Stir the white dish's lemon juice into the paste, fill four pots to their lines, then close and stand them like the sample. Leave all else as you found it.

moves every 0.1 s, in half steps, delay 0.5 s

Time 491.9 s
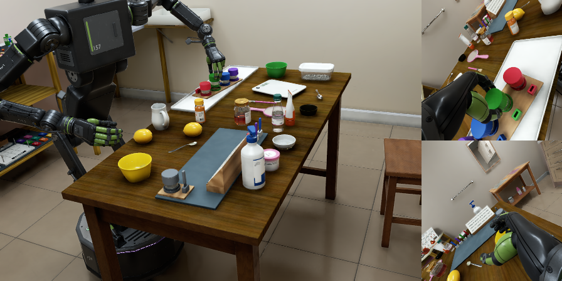C527 R407653583588526540541500409066t515506624i521587625m504587625r488587622l473588610e285626607 L492673763500600500456500590045t515485625i524424625m505425625r490457556l478458551e430576800

L501510498
L501508498
L499508497
L499496497
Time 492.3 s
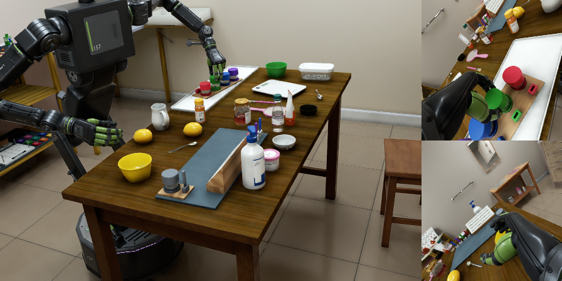C527 R407653583588526540541500409066t515506624i521587625m504587625r488587622l473588610e285626607 L493676763500600500456500590045t515485625i524424625m505425625r490457556l478458551e431578800

hold
hold
L501500498
hold
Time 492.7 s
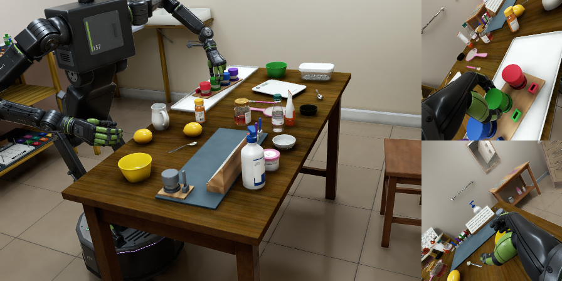C527 R407653583588526540541500409066t515506624i521587625m504587625r488587622l473588610e285626607 L493677763500600500456500590045t515486625i524425625m505426625r490457556l478458551e432579799

hold
Lt501487498i499506499m500506499
Lt500501500i500501500m500501500
Lt500502500i500498500m500498500
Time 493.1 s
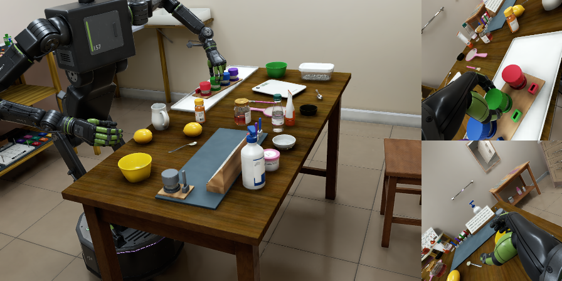C527 R407653583588526540541500409066t515506624i521587625m504587625r488587622l473588610e285626607 L493677763500600500456500590045t515486624i524425625m505426625r490457556l478458551e432579800

Lt500504500i500496500m500496500
Lt500507500i500490500m500489500r500501502l500501501
Lt500506500i499491500m501490500r500504504l500500503
Lt500502500i499495500m501494500r500501505l500501504
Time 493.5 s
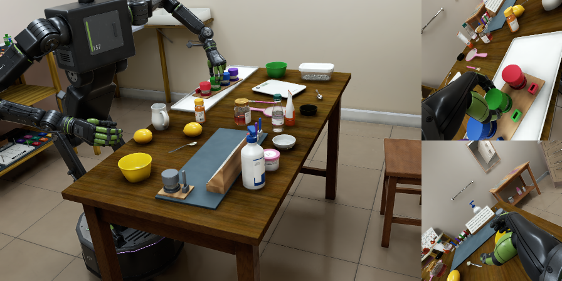C527 R407653583588526540541500409066t515506624i521587625m504587625r488587622l473588610e285626607 L493677763500600500456500590046t515486624i524425625m505426625r490457556l478458551e432579800

Lt500499500r500501503
Lt500498500r500499504l501502504
hold
Lr500499503l501501503
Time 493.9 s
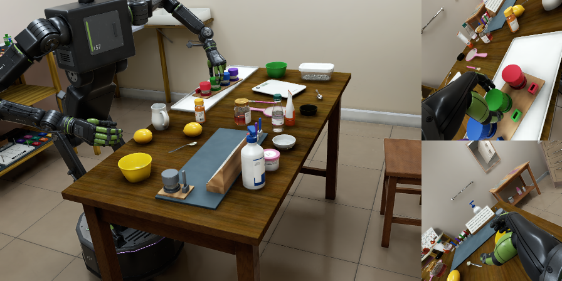C527 R407653583588526540541500409066t515506624i521587625m504587625r488587622l473588610e285626607 L493677763500600500456500590060t515492625i525417625m505418625r490458557l478459552e432579800

Lr500500502
Ll500500502
L501492498r500501501
L501482498r500501501
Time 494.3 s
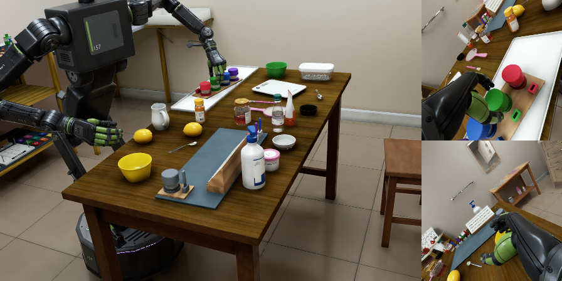C527 R407653583588526540541500409066t515506624i521587625m504587625r488587622l473588610e285626607 L493677763500600500456500590063t515492625i524415625m506414625r490459562l478460557e432579800

L499468497r500501501
L499456497
L501452498
L501456498
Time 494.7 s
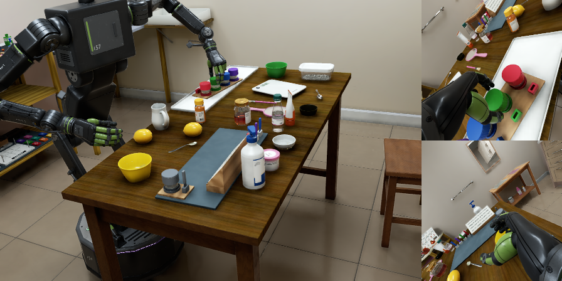C527 R407653583588526540541500409066t515506624i521587625m504587625r488587622l473588610e285626607 L493677763500600500456500590063t515492625i524415625m506414625r490459565l478461559e432579800

L502468497
hold
L501496498
hold
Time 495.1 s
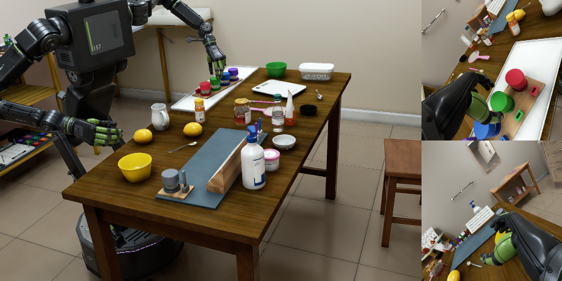C527 R407653583588526540541500409066t515506624i521587625m504587625r488587622l473588610e285626607 L493670763500600500456500590063t515492625i524415625m506414625r490460566l478461560e430575800

hold
Li500499500m500501500
Lt500505501i498494501m499511498
Lt500512500i495487500m499533479
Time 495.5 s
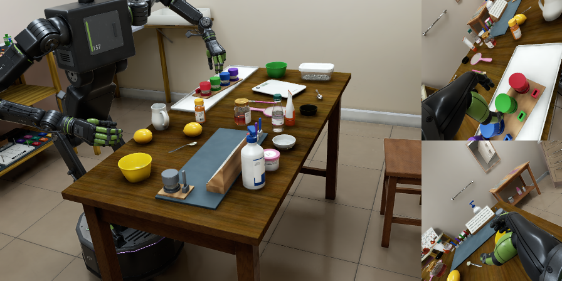C527 R407653583588526540541500409066t515506624i521587625m504587625r488587622l473588610e285626607 L493665763500600500456500590063t515492625i524415625m506414625r490460566l478461560e427572800

Lt500517499i494483499m500538461
Lt500515498i494487498m501526457
Lm501509472
hold
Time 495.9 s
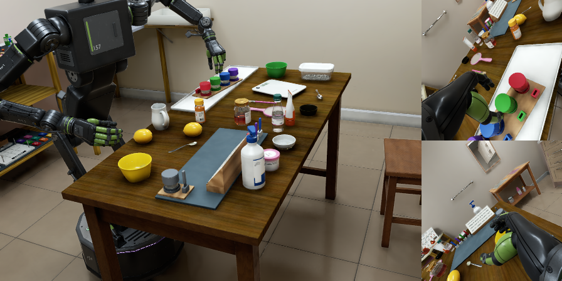C527 R407653583588526540541500409066t515506624i521587625m504587625r488587622l473588610e285626607 L493665763500600500456500590063t515492625i524414625m506415625r490460566l478461560e427572800

Lm500500496
Lm500500498
L509492489500498500500t499488501i499512501
L521484475500494500500t499483501
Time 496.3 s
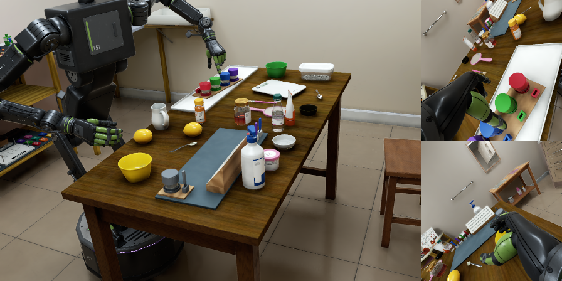C527 R407653583588526540541500409066t515506624i521587625m504587625r488587622l473588610e285626607 L493665763500600500456500590071t515511623i517395624m506456582r490460566l478461560e427572800

L537470459501492498500t500485501i500513500
L554456443502488497500t500488500i500510500
L567448428502484497500t500486500i500511500
L573442418502482497500t500487500i500512500e569454468
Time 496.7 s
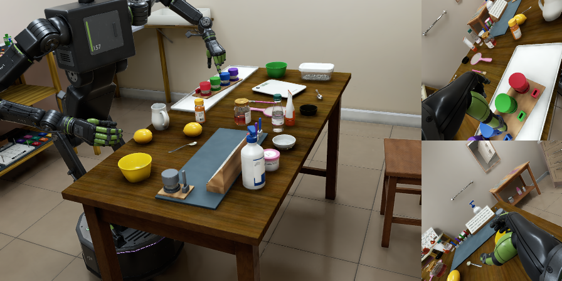C527 R407653583588526540541500409066t515506624i521587625m504587625r488587622l473588610e285626607 L493665763500600500456500590071t515512623i516396624m506456575r490460566l478461560e427572800

L577440415504482498500t500489500i500511500
L575446410502482497500t500491500i500512500
L571456405502482497500t500492500i500506500
L565466399502482497500t500498500i500506500
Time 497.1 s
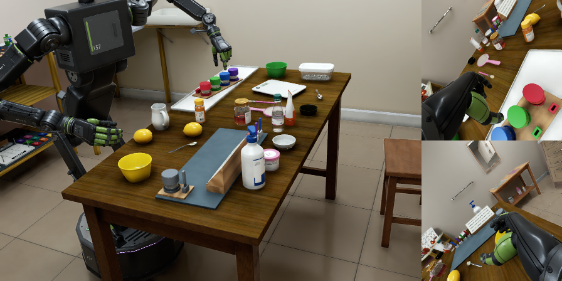C527 R407653583588526540541500409066t515506624i521587625m504587625r488587622l473588610e285626607 L502657753501600501449500586042t515492624i515414626m506456574r490460566l478461560e433568798

L557476397501484498500t500497500
L551486396499486497500t501497499i501506499l501500499
L545492399500486496500t501498500i500501500l501500500
L536492405502488497500t500499500
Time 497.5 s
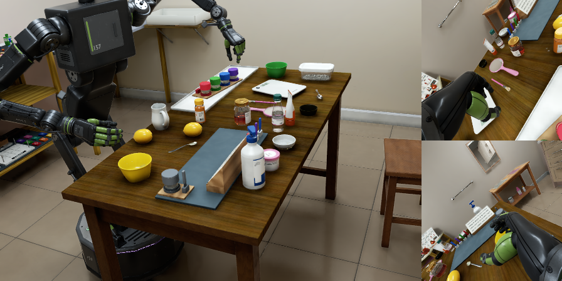C527 R407653583588526540541500409066t515506624i521587625m504587625r488587622l473588610e285626607 L519646735503600503438499579021t515478624i515429626m506456574r490460566l478461560e449559790

L531490411502488497500e540686470
L525490408500486496500
L514488388502488497500
L504490373504488498500
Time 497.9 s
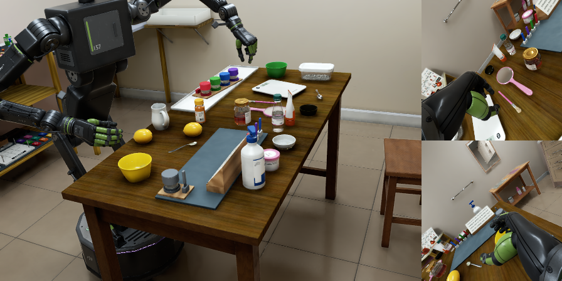C527 R407653583588526540541500409066t515506624i521587625m504587625r488587622l473588610e285626607 L530642713504600505430499572014t515474624i516434625m506456574r490460566l479461560e464562781

L498488365502488497500
L493490364502488497500
L494490367504488498500
L495490370504488498500
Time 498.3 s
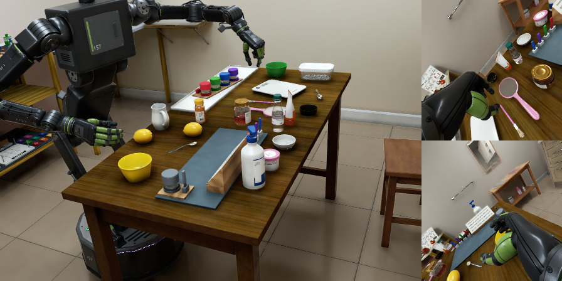C527 R408653583588526540541500409066t515506624i521587625m504587625r488587622l473588610e285626607 L537641694505600506423500564014t515474624i515433626m506456574r490460566l479461560e474597773

L494492371502488497500
L493500376502488497500
L492516389502488497500
L490538409502490497500
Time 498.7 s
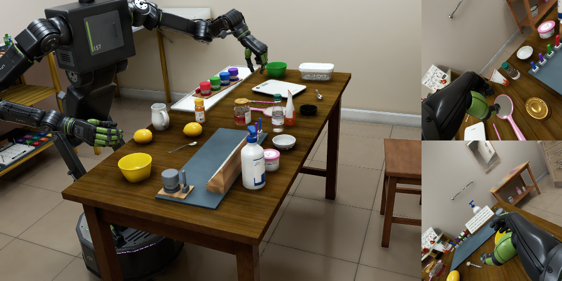C527 R408654583588526540541500409066t515506624i521587625m504587625r488587622l473588610e285626607 L537639669505600508418499558014t515474624i515433626m506456574r490460566l479461560e484615745

L491566435502490497500
L493584457499492497500
L494588478498494499500
L494576490498496499500e484522491
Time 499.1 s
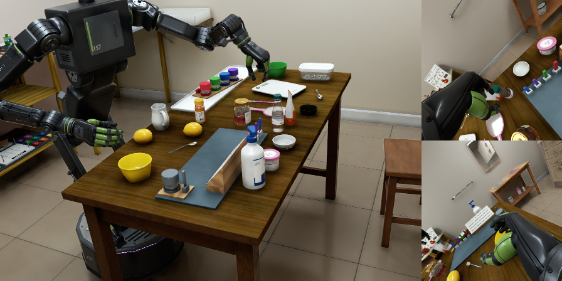C527 R408654583588526540541500409066t515506624i521587625m504587625r488587622l473588610e285626607 L536638641505599511413499550014t515474624i515433626m506456574r490460566l479461560e487616716

L497552498
L499530502
L499514502500500500500
hold
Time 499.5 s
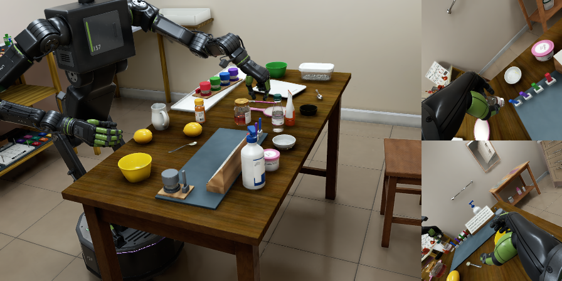C527 R407654582588526540541500409066t515506624i521587625m504587625r488587622l473588610e285626607 L534651625506599513410500543014t515474624i515433626m506456574r490460566l479461560e482619700

L501498503
hold
hold
hold
